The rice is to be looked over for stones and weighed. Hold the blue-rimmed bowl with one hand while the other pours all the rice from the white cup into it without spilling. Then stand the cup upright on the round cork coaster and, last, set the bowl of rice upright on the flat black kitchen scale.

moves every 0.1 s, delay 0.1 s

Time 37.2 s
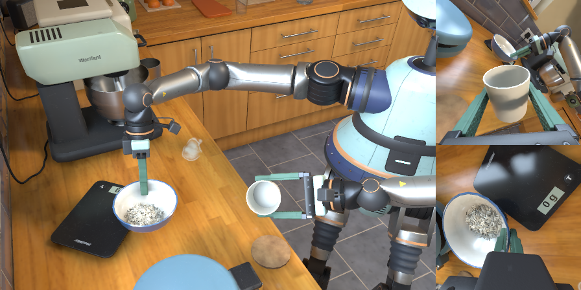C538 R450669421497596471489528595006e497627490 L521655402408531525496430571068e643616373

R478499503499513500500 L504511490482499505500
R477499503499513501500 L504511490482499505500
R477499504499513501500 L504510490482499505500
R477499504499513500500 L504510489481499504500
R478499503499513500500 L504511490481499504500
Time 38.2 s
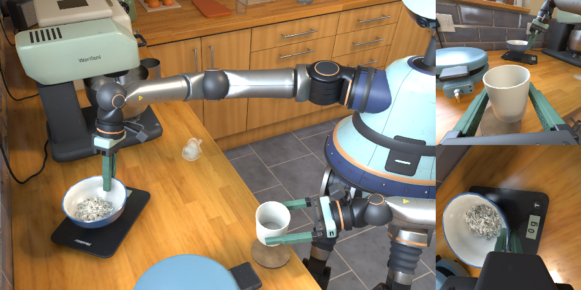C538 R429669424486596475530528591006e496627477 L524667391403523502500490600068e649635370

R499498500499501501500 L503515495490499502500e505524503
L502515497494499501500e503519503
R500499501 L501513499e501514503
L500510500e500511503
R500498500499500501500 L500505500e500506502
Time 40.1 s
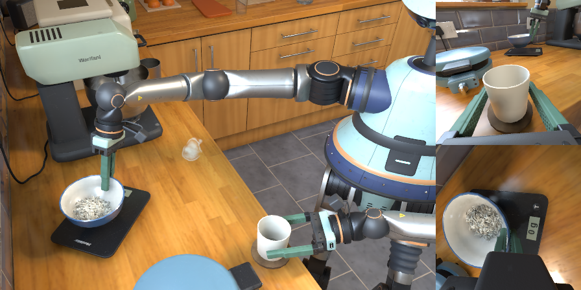C538 R429669425485596475530529591006e496627478 L525675389402521499500501600080e651645371

hold
R500500500 L503499500
R500502501498500500500 L508498500
R500504502 L516496500
R500506503498500500500 L524494500
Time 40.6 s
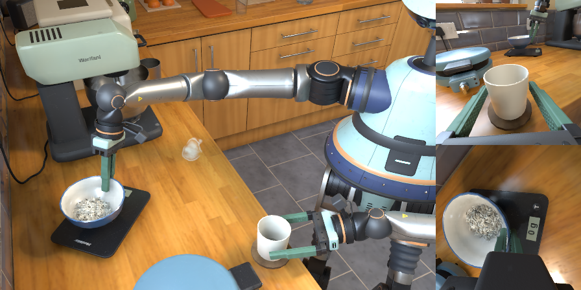C538 R428670425485595474531529591006e496627479 L528674389402520499499500600080e654645370

R500508502 L531490500
R500508501499499500500 L536485500
R500507500 L537479500
R500505500499500500500 L535473500
R500503500 L529474501
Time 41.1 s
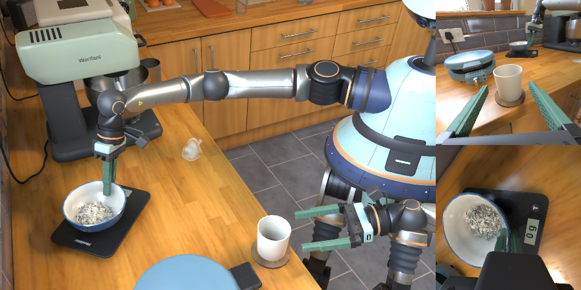C538 R428675425486595474530530591006e496629480 L547665389402520499499500600080e670636364

R500502501 L522480501
L513488500
R500500500 L505494500
hold
hold
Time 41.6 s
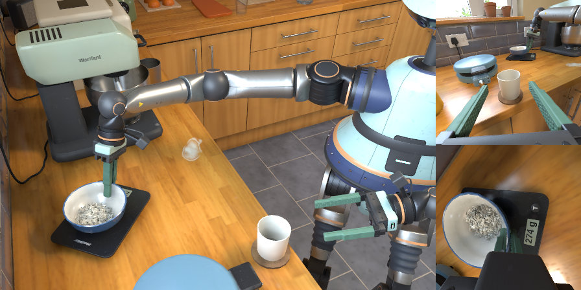C538 R428676426485595473530530590006e496629481 L553659390402520499499500600080e676630363

hold
R500501500500500500516
hold
hold
hold
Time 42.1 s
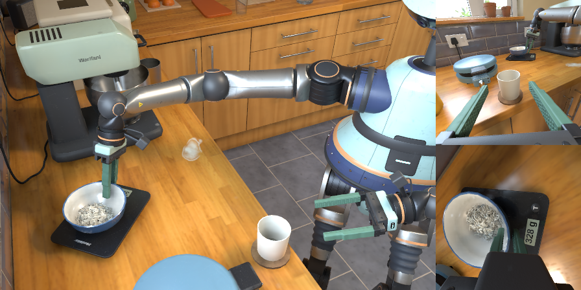C538 R429676426486595473530530590022e496629481 L553659390402520499499500600080e676630363

hold
hold
R500498500
R501494501
R502487504
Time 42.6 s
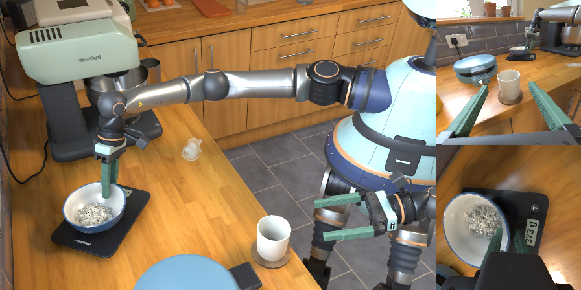C538 R429675426486595473530530590022e496629481 L553659390402520499499500600080e676630363

R504480506
R508474508500500500518
R513469510
R517468511
R520470511
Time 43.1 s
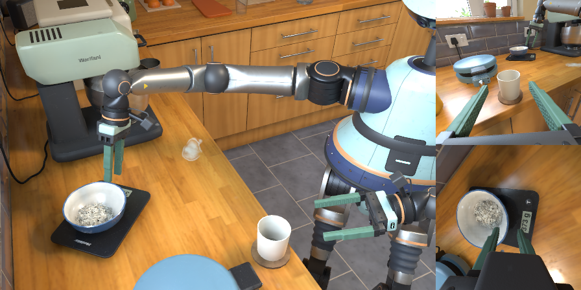C538 R434660430485595473530531590040e496625488 L553659390402520499499500600080e676630363

R518476509
R513483506
R507490503
hold
R501500500501500500500
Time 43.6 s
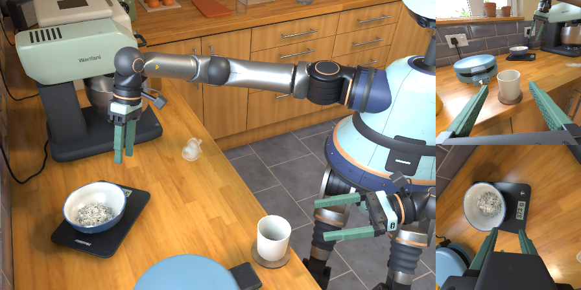C538 R440652433485595473530531590040e497624493 L553659390402520499499500600080e676630363

hold
R500500500
hold
hold
hold
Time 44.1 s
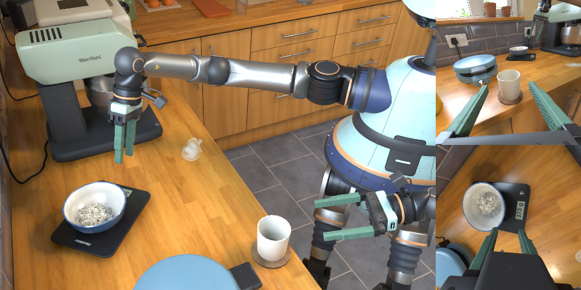C538 R440652433485595474530530591040e497624492 L553659390402520499499500600080e676630363

hold
hold
hold
hold
hold
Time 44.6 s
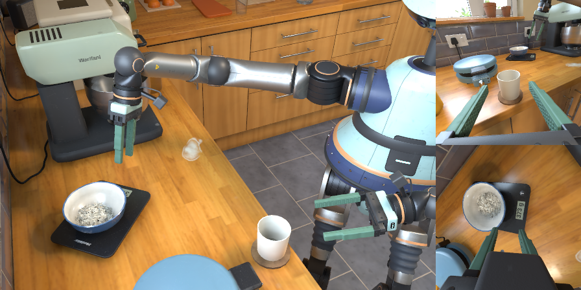C538 R440652433485595474530530591040e497624492 L553659390402520499499500600080e676630363

done
